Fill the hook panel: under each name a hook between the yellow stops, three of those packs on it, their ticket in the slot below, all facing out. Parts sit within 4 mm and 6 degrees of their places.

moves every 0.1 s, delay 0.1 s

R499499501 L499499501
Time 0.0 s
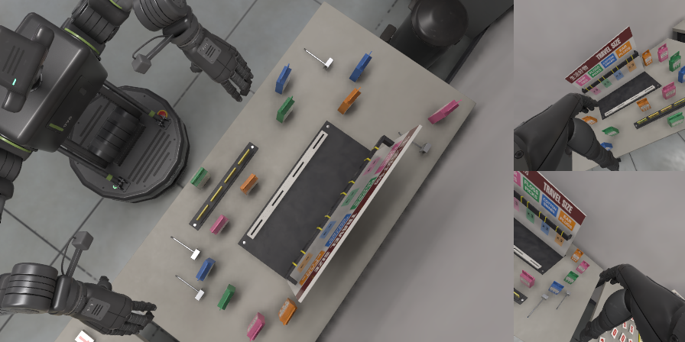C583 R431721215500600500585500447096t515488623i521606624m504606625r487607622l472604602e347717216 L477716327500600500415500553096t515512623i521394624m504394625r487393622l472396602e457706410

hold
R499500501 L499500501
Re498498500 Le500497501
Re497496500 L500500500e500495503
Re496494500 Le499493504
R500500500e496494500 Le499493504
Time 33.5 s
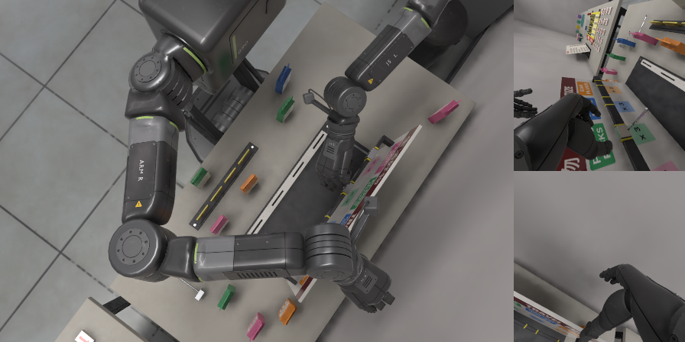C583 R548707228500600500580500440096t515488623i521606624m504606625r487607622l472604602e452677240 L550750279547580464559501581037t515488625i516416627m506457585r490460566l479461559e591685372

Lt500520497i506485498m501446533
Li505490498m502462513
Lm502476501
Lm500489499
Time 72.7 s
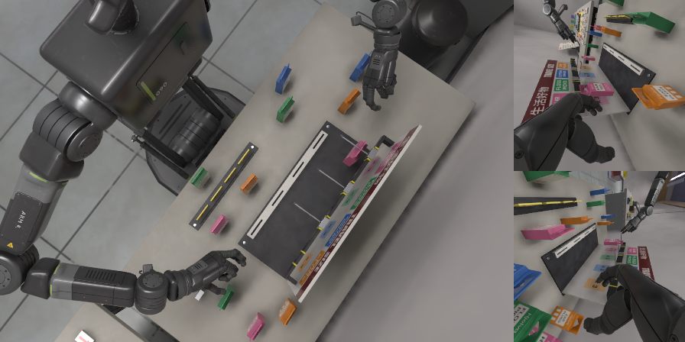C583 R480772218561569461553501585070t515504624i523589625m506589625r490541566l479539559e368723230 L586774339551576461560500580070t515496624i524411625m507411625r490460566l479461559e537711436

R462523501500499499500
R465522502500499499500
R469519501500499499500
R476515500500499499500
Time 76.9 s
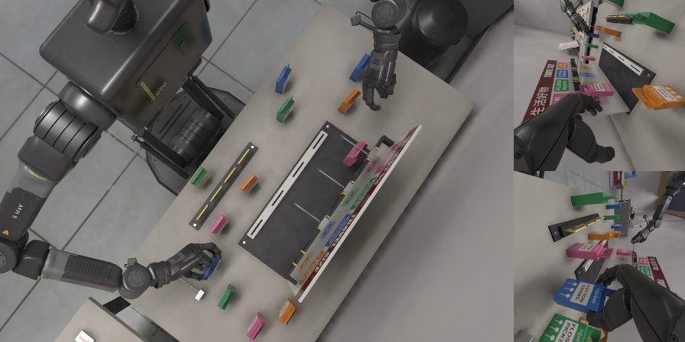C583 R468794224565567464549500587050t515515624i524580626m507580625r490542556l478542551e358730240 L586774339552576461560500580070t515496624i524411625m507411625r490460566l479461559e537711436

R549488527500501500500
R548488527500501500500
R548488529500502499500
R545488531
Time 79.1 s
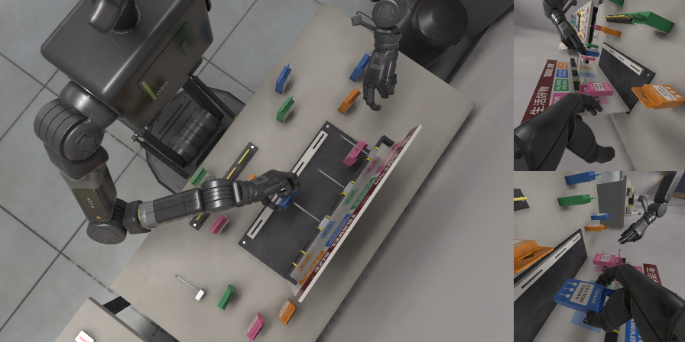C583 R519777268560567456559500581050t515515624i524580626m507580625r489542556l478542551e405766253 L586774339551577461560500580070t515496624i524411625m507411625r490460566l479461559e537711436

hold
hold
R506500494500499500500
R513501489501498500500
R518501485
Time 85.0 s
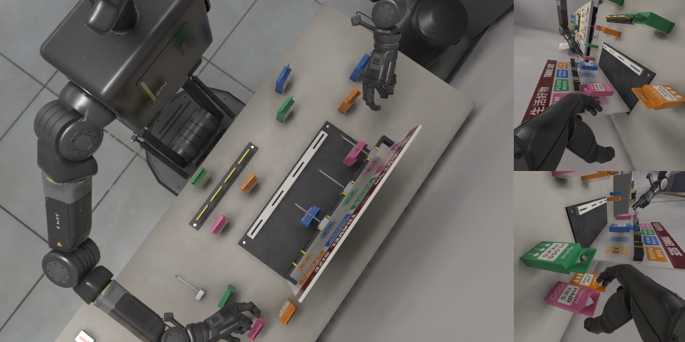C583 R492792182561567457558500582070t515505625i524589626m506589625r490540566l478539559e392743231 L586774339552577461560500580070t515496624i524411625m507411625r490460566l479461559e537711436

R512524492t500507500i500493500m500492500
R508516495t500510500i500490500m500489500
R503508497t500509500i500491500m500495500
Rt500503500i500496500m500496500
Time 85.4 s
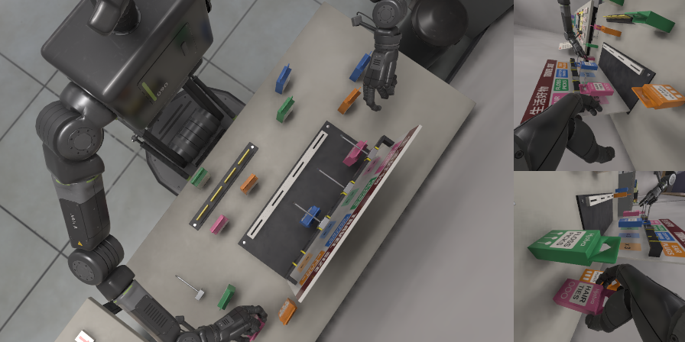C583 R497802179561567458557500582055t515511625i524582626m506581625r490540566l478539559e405747232 L586774339551577461560500580070t515496624i524411625m507411625r490460566l479461559e537711436

Ri500499500m500498500
Rt501506499i500497499m500495499r500500498l501500499
Rt501512498i500494499m500494498r500500497l501500497
Rt501513498m500494498
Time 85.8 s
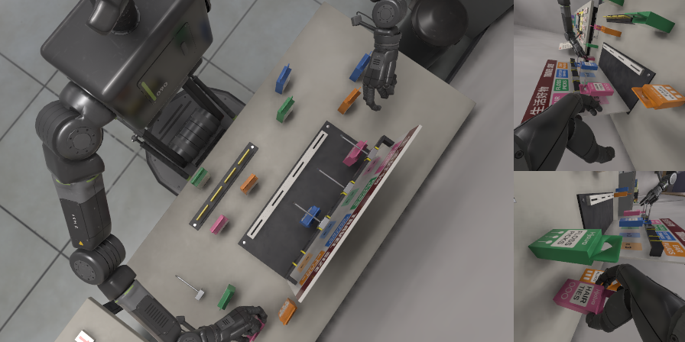C583 R496802179561567457557500582052t515512624i524580625m506580625r490541565l479539559e406747232 L586774339551577461560500580070t515496624i524411625m507411625r490460566l479461559e537711436

Rt501515498i499492499m500492498r500500497
R500493502m500491499r500500497l501500498
R500481505l501501498
R502475516r500500497l500500498e479493497
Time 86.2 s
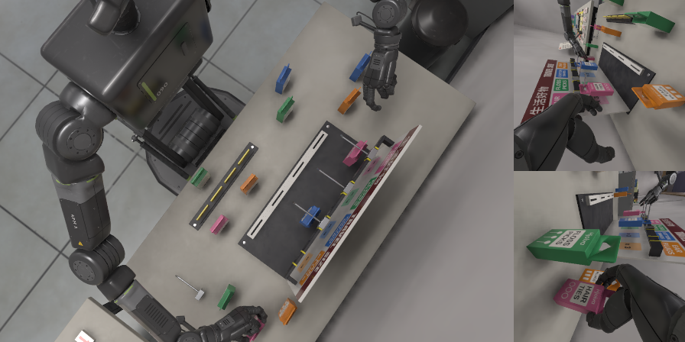C583 R497801179561567457557500582050t515513624i523579625m506579625r490540561l479540556e405747232 L586774339551577461560500580070t515496624i524411625m507411625r490460566l479461559e537711436

R506477533l500500498e472494499
R509482548r500501497l500500498
R510485554
R510485555500500499500r500501498l500501498
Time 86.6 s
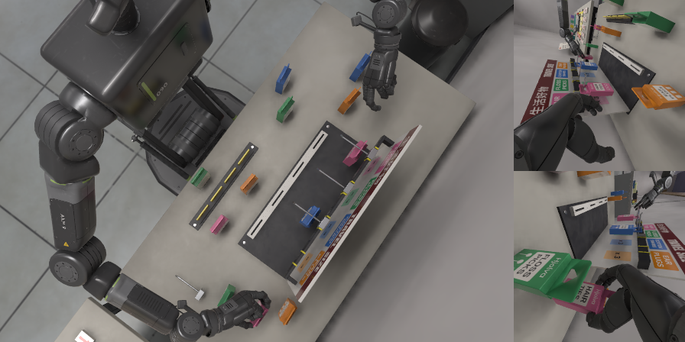C583 R499792193560567457558500582050t515513624i523579625m506578625r490541558l479540553e395745231 L586774339551577461560500580070t515496624i524411625m507411625r490460566l479461559e537711436

R510486555
R510487555r499501499
R510488555
R509489556
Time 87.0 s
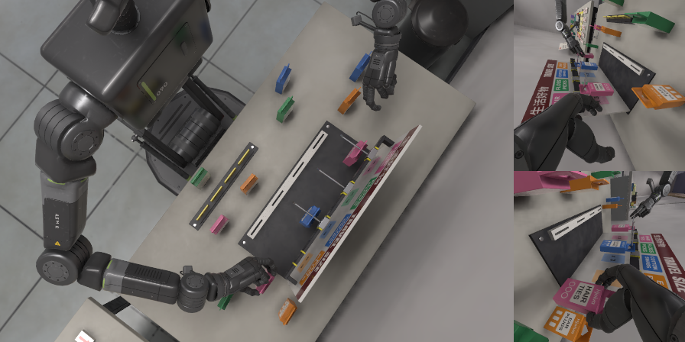C583 R504787216561567457558501582050t515513624i523579625m506578625r490542557l478541552e388743232 L586774339551577461560500580070t515496624i524411625m507411625r490460566l479461559e537711436

R509490555r500501499l500501499
R509491556
R509492555
R508492555
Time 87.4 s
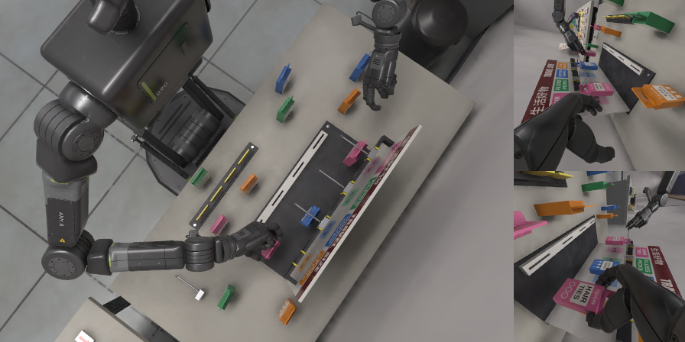C583 R508783239561567457557500582050t515513624i523579625m506578625r490543556l478542551e389747235 L586774339551577461560500580070t515496624i524411625m507411625r490460566l479461559e537711436

R508491554
R509491555500501500500
R511492554
R514493554e527530537
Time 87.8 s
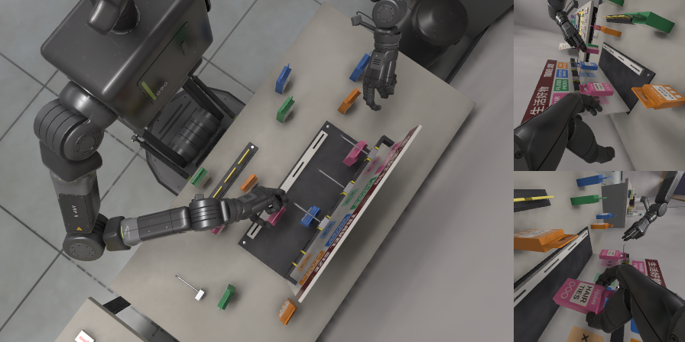C583 R512780261560567457558500581050t515513624i523579625m506578625r490543556l478542551e395758244 L586774339551577461560500580070t515496624i524411625m507411625r490460566l479461559e537711436

R517493552
R521494551
R525495549
R530496547
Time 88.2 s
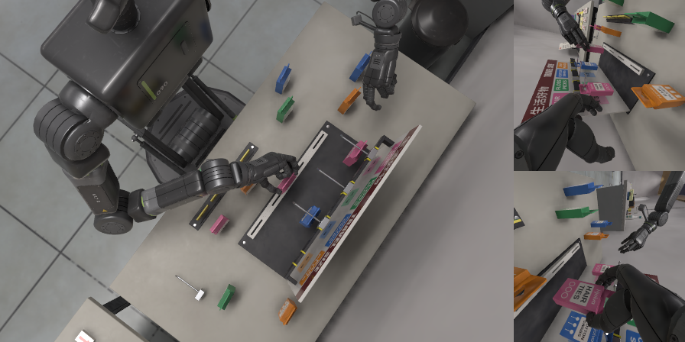C583 R519778283560567456558500581050t515513624i523579625m506578625r490543556l478542551e407769259 L586774339551577461560500580070t515496624i524411625m507411625r490460566l479461559e537711436

R533496544e543507530
R534496543e545501524
R536496541e544498525
R537497539e542496530
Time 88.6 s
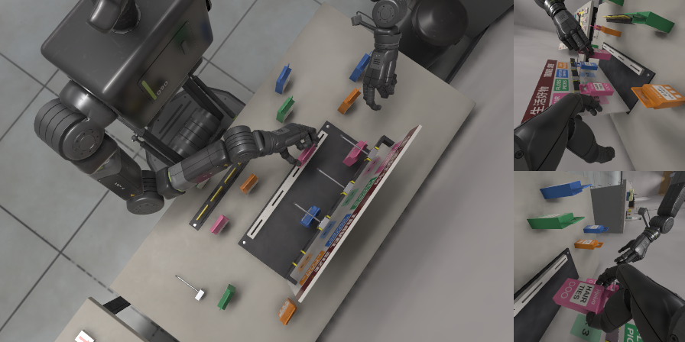C583 R533777301560567456558501581050t515513624i523579625m506578625r490543556l478542551e425772271 L586774339551577461560500580070t515496624i524411625m507411625r490460566l479461559e537711436

R538498537501501500500e542491524
R533500526e538486506
R524501508500500499500e528485488
R514502496t499515498e516489484
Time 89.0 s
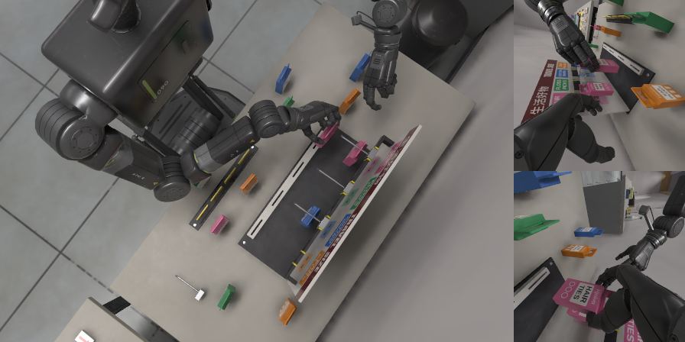C583 R548777314559567456559501580050t515513624i523579625m506578625r490543556l478542551e442769280 L586774340551577461560500580070t515496624i524411625m507411625r490460566l479461559e537711436

R505501494
hold
hold
hold
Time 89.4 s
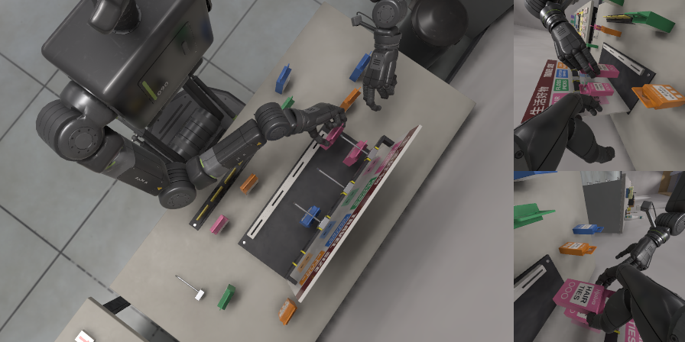C583 R551777313560567456559500581050t514513624i523579625m506579625r490543556l478542551e446766275 L586774339551577461560500580070t515496624i524411625m507411625r490460566l479461559e537711436

R505500495500499498500
R513501490499498497500
R518501486t501514499i500493500
R520501485500499499500
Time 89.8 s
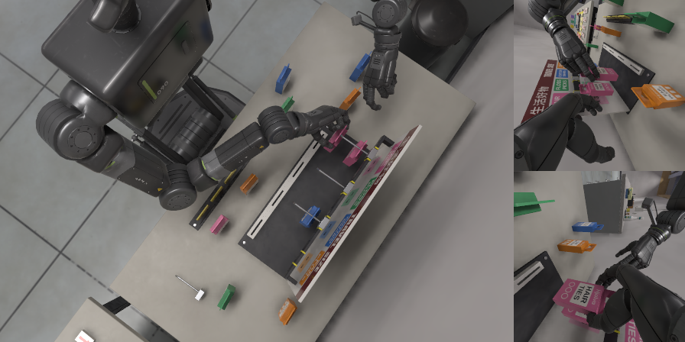C583 R554778311562565456558500582050t514513624i523579625m506579625r490543556l478542551e446765274 L586774339551577461560500580070t515496624i524411625m507411625r490460566l479461559e537711436

R518502486
R515503488
R508502493
Rt502513498i499494499m500493498
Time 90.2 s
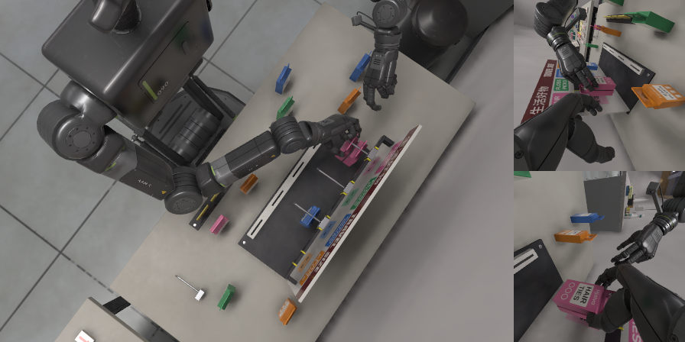C583 R562779305563565457557499582050t514513624i524578626m506578625r490543556l478542551e451762272 L586774339551577461560500580070t515496624i524411625m507411625r490460566l479461559e537711436

hold
Ri500495499
R498499500t501514499
Rt500515498i500494499
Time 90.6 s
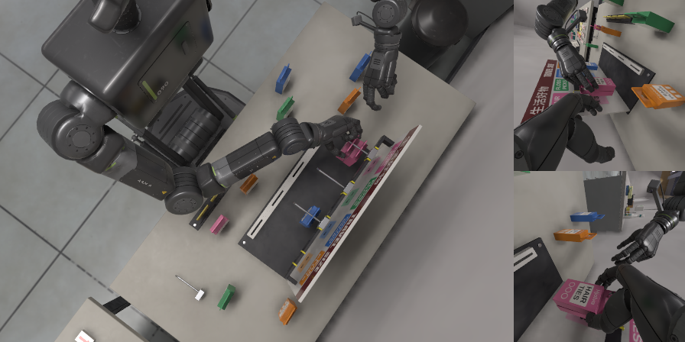C583 R562779305563565457557499582050t515513624i524578625m506578625r490543556l478542551e451762272 L586774339551577461560500580070t515496624i524411625m507411625r490460566l479461559e537711436

Rm500493498
R498499500
hold
hold
hold
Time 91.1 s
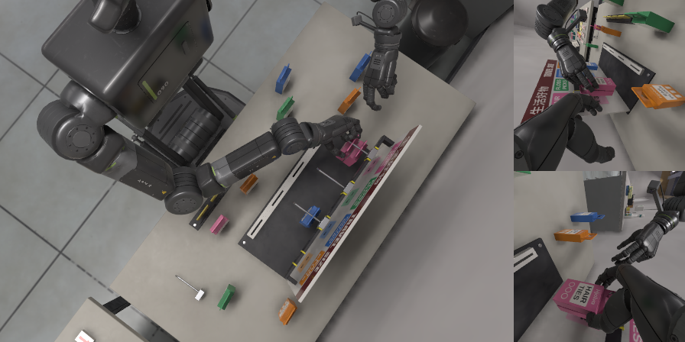C583 R562779305563565457557499582050t515513624i524579625m506578625r490543556l478542551e451762272 L586774339551577461560500580070t515496624i524411625m507411625r490460566l479461559e537711436

Rt500508500i500497500m500496500 L494500514
Rt501500500i500499500m500499500 L490502530
Rt500499500i500501500m500501500 L488506545
Rt500499500i500502500m500502500 L487510552
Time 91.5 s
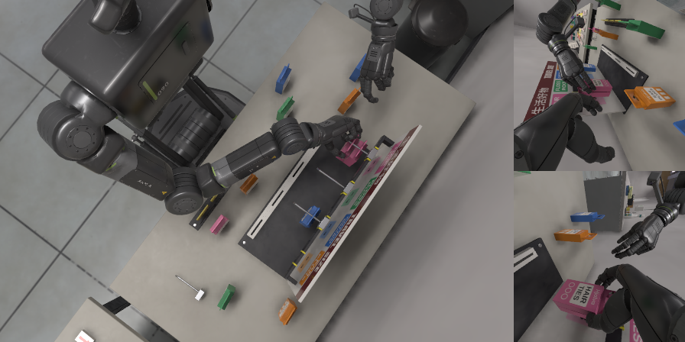C583 R562779305563565457557499582052t515512624i524579625m507579625r490543556l478542551e451762272 L584775347551577461560500580070t515496624i524411625m507411625r490460566l479461559e535709440

Rt500499500i500502500m500502500 L489515554500499500500
Rt500498500i500503500m500503500 L491517550
Rt500496500i500504500m500504500r500500503l500499503 L494516538
R497498500t500498500m500503500r500499504 L496512526
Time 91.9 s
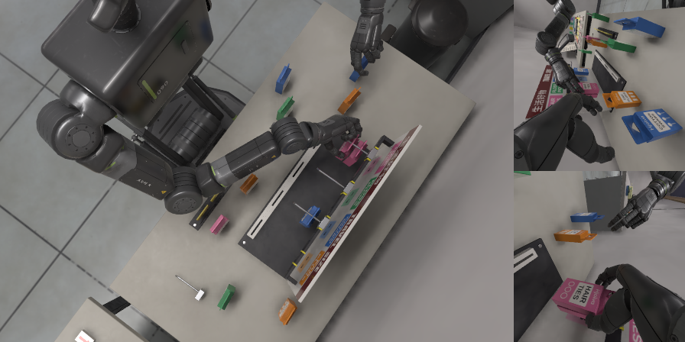C583 R562779305563565457557499582057t515510624i524582625m507582625r490543556l478542551e451762272 L580781368552577462559500581070t515496624i524411625m507411625r490460566l479461559e527699448

R488492507t500495500i499506500m500507500r500497505l501498506 L498507512
R477486514r500498506l500499503 L499502504
R466483512l500500503
R458484503500500501500r500501503l500500502
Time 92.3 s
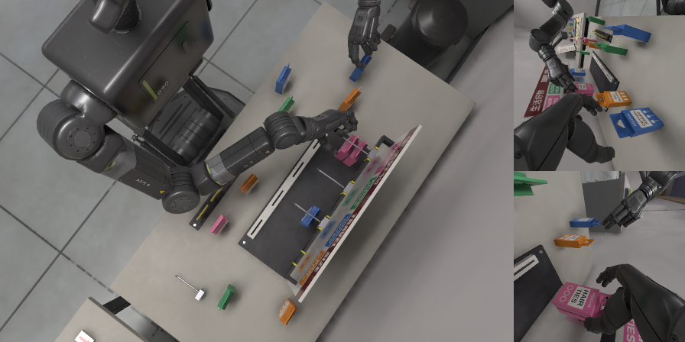C583 R556776309563565457557499582069t515505624i524588625m507589625r490540563l478540556e449763272 L580784373552577462559500580070t515496624i524411625m507411625r490460566l479461559e526697449

R456489485501500502500i500501500r500500502
R456496468502500502500r500500502
R458500458502500503500l501500501
R458501457
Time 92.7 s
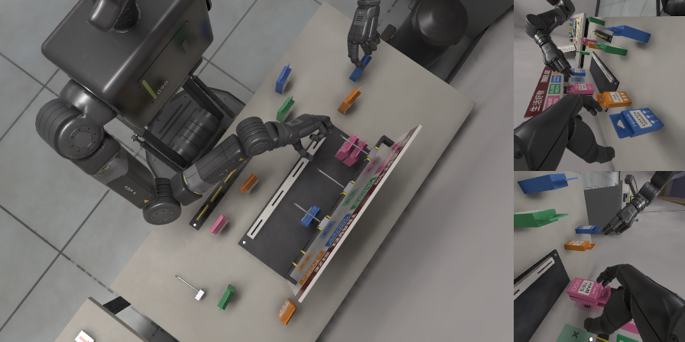C583 R538772302562567458557499582070t515504624i524589625m507590625r490540566l478540558e437766265 L579784373552577462559500580070t515496624i524411625m507411625r490460566l479461559e526697449

R459500457501500503500
R458500458501501503500l500499501
R458500458501501503500
R458501458502500502500
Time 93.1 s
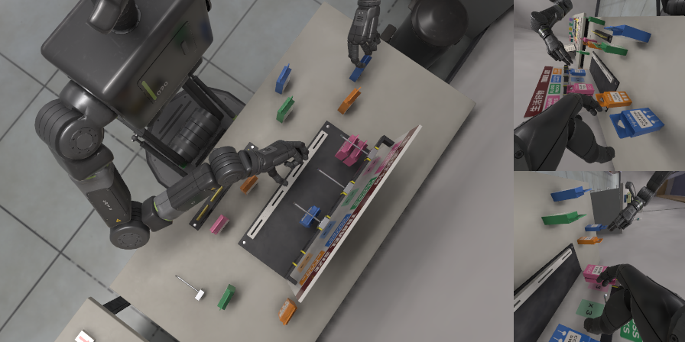C583 R521773285559570459557500582070t515504624i524589625m507590625r490540566l479539559e419763250 L580784373552577462559500580070t515496624i524411625m507411625r490460566l479461559e526697449

R458500457502500502500
R458500457501500503500e446468473
R458500458501500503500
R458501459
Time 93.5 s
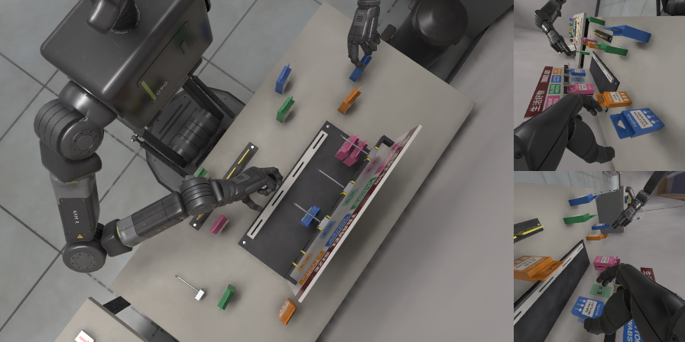C583 R503773268557572461557500582070t515504624i524589625m507590625r490540566l478539559e397753238 L579784373552577462559500580070t515496624i524411625m507411625r490460566l479461559e526697449

R459501459501500502500
R459500459502500503500
R459501458502500503500
R461501461501500502500
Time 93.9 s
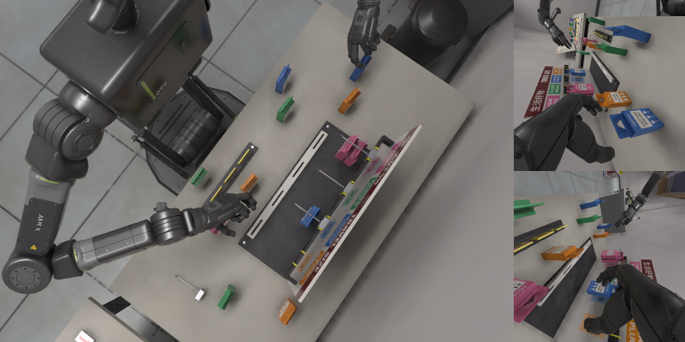C583 R486773252555575463557500582070t515504624i524589625m507590625r490540566l478539559e376731229 L579784373552577462559500580070t515496624i524411625m507411625r490460566l479461559e526697449

R470500469501500502500
R480500478
R491501489
hold
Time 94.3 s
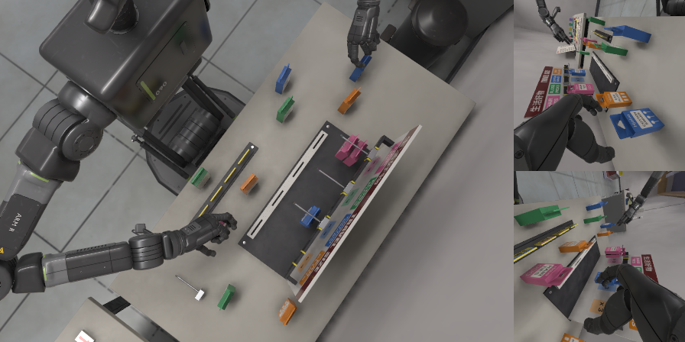C583 R475774241553576464557500582070t515504624i524589625m507590625r490540566l478539559e366710227 L579784373552577462559500580070t515496624i524411625m507411625r490460566l479461559e526697449

hold
hold
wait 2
R501500499 L501500499
hold
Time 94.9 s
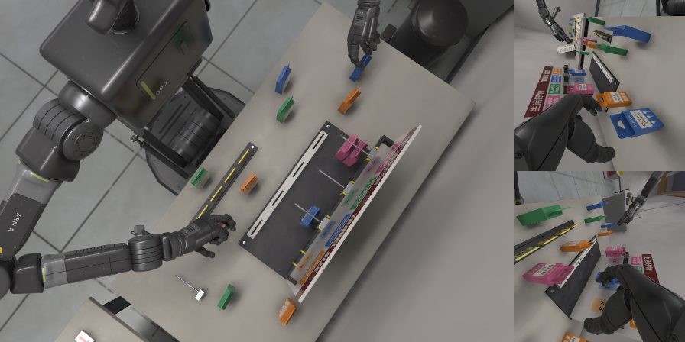C583 R475774241553577464557500582070t515504624i524589625m507590625r490540566l478539559e366709227 L579784373552577462559500580070t515496624i524411625m507411625r490460566l479461559e526697449

hold
hold
L500504499
L500509499
L500512499500499500500
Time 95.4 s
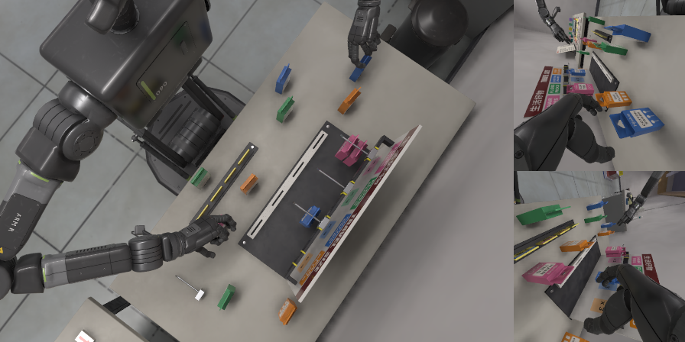C583 R475774241553577464557500582070t515504624i524589625m507590625r490540566l478539559e366709227 L580785373552577462559500580070t515496624i524411625m507411625r490460566l479461559e527698449

L500512499
L500512499
L500516500e501513497
L500525500e500523497
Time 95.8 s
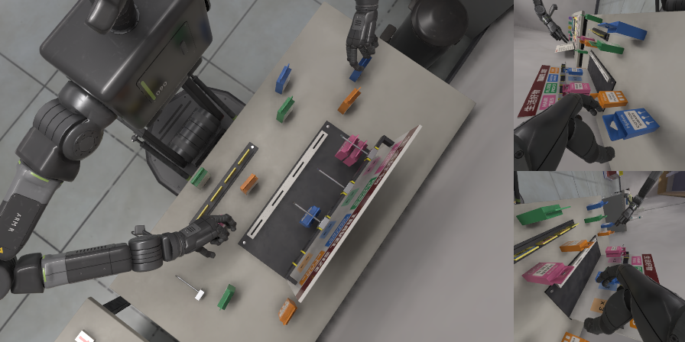C583 R475774241553577464557500582070t515504624i524589625m507590625r490540566l478539559e366709227 L580790373552576462559500581070t515496624i524411625m507411625r490460566l479461559e528701448

L499530500t500496500i500505500m500504500e498528497
L500524500t500490500i500511500m500510500e496525498
L501516500t500497500i500502500m500502500
L500507500i500501500m500501500
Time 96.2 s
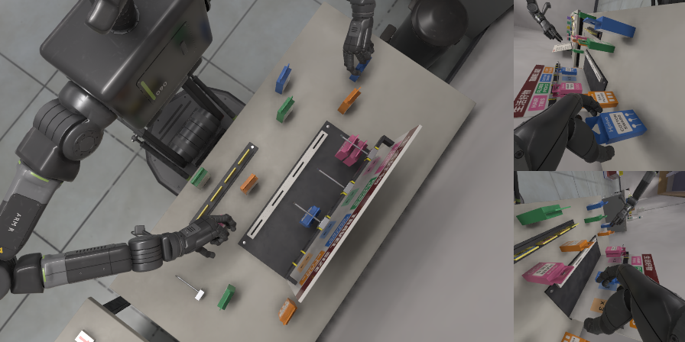C583 R475774241553577464557500582070t515504624i524589625m507590625r490540566l478539559e366709227 L580800373552576462559500581062t515492625i524416625m507415626r490460566l479461559e527711447

Lt500497500i500503500m500504500
Lt500496500m500505500
Lm500505500
Lt500499500i500501500m500501500
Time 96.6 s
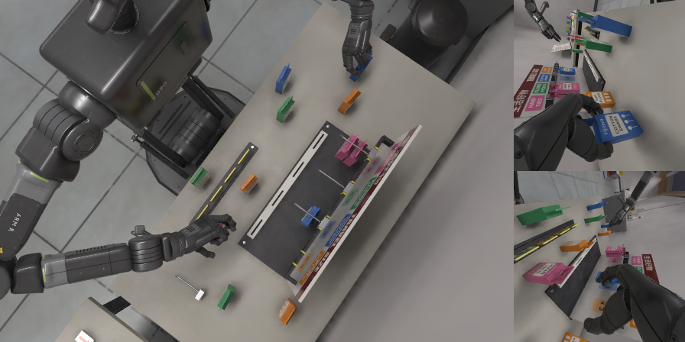C583 R475774241553577464557500582070t515504624i524589625m507590625r490540566l478539559e366709227 L579802373552576462559500581054t515489625i524419625m507419626r490460566l479461559e527713447

Lt501493500i499503500m500503499r500500499l500500499
Lt501487499i499506500m499506499r500500497l500500497
L499490499t501485498i499507499m499507498l501500497
L497477496r500500497
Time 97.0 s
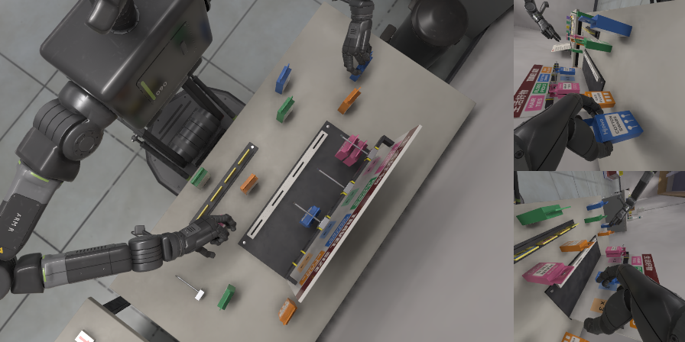C583 R475774241553577464557500582070t515504624i524589625m507590625r490540566l478539559e366709227 L579802373552577462559500581052t515487625i524420626m506421625r490460564l479461558e527713447

L489468487t500485498i500509499m500508498r500500497l501499498
L478466476l501499498
L470466468r500500497l500500498
L468468466i499508499r500499497l500500498
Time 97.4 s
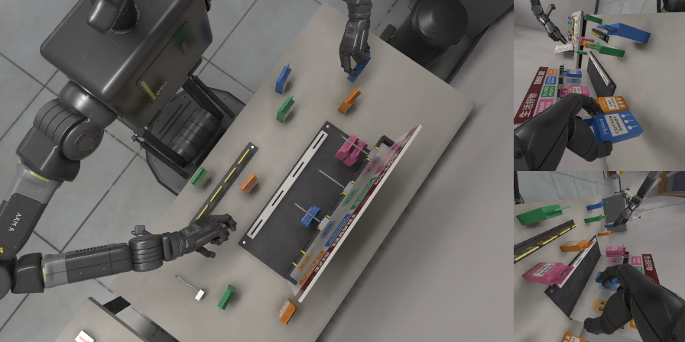C583 R475774241553577464557500582070t515504624i524589625m507590625r490540566l478539559e366709227 L573790367552577462559500581050t515486624i524421625m506421625r490460561l479460555e527703448

L472473467
L477480470r500499497l500499498
R501499500 L479484472
L481487472
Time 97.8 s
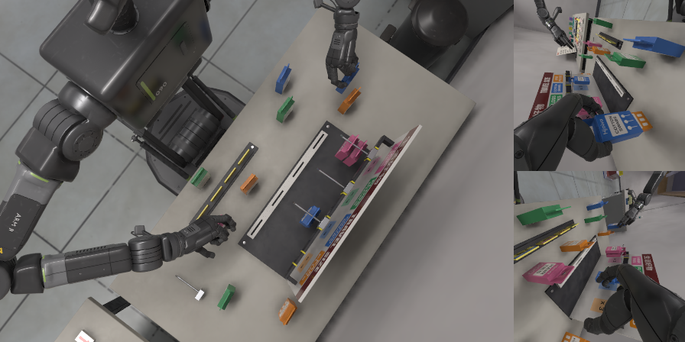C583 R475774241553577464557500582070t515504624i524589625m507590625r490540566l478539559e366709227 L562780354552576462559500581050t515487624i524421625m506421625r490459558l478460552e527698449

L483490472r500499499l500499499
L484492472e501526496
L484493469
L481496462500500501500r500498499
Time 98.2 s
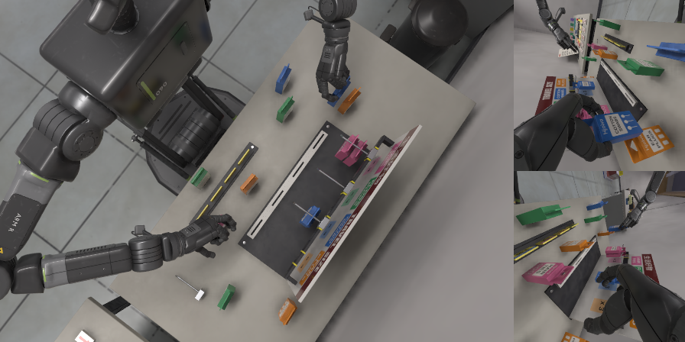C583 R475774241553577464557500582070t515504624i524589625m507590625r490540566l478539559e366709227 L555776343552576462559500581050t515487624i524421625m506421625r490458556l478459551e527704448

L479497453
L478498449
L478498448
L477499448
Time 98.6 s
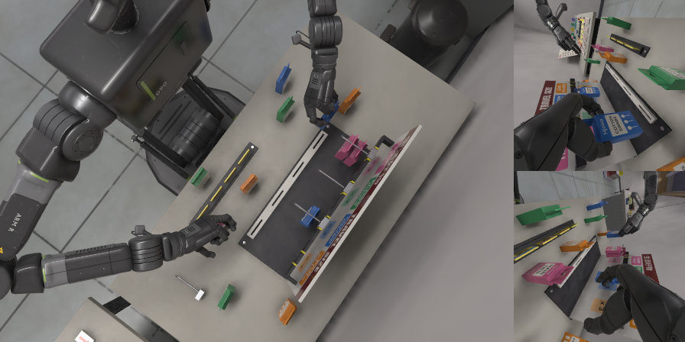C583 R475774241553577464557500582070t515504624i524589625m507590625r490540566l478539559e366709227 L546775324551577462559501581050t515486624i524421625m506421625r490457556l478459551e528727439

L475499449
L474499450
L473500451
L472501452
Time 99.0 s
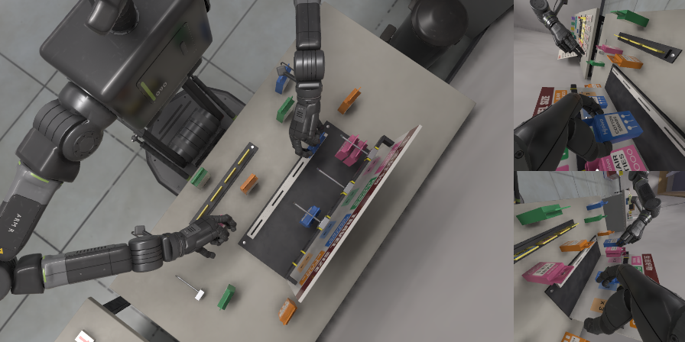C583 R475774240553577464557500582070t515504624i524589625m507590625r490540566l478539559e366709227 L536775303552577462559500581050t515486624i524421625m506421625r490457556l478459551e528749418

L470500453e487530444
L469501454
L469501455
L472502456
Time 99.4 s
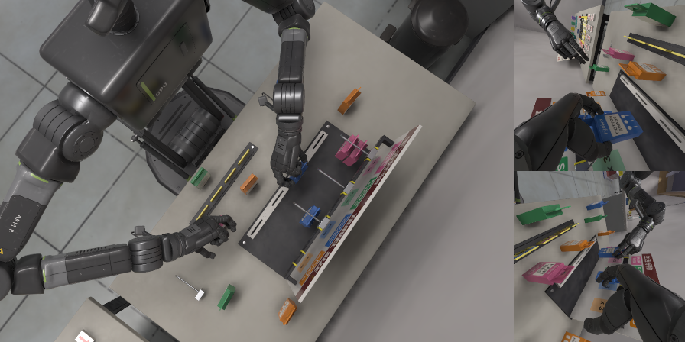C583 R475774240553577464557500582070t515504624i524589625m507590625r490540566l478539559e366709227 L524776284552577462559500581050t515486624i524421625m506421625r490457556l478459551e524761395

L478502460
L493503471
L505503484
L508502495
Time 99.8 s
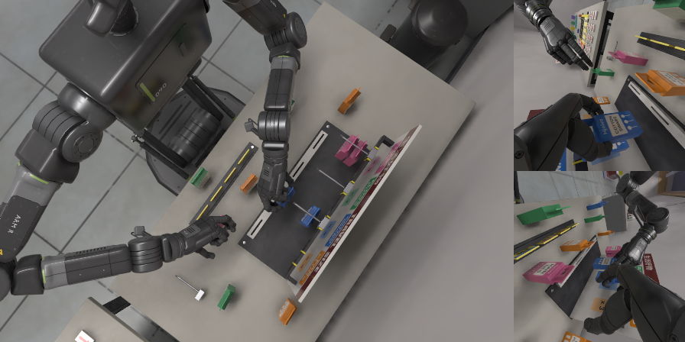C583 R475774240553577464557500582070t515504624i524589625m507590625r490540566l478539559e366709227 L517777269552577462559500581050t515486624i524421625m506421625r490457556l478459551e519765378

hold
L501499501
hold
hold
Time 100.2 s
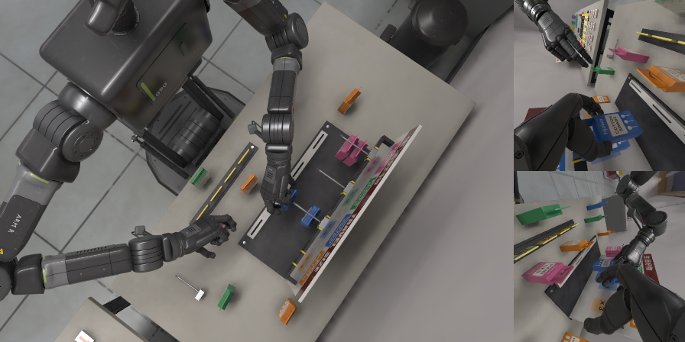C583 R475774240553577464557500582070t515504624i524589625m507590625r490540566l478539559e366709227 L519777268552577462559500581050t515486624i524421625m506421625r490457556l478459551e519764377

hold
hold
L501499503
hold
hold
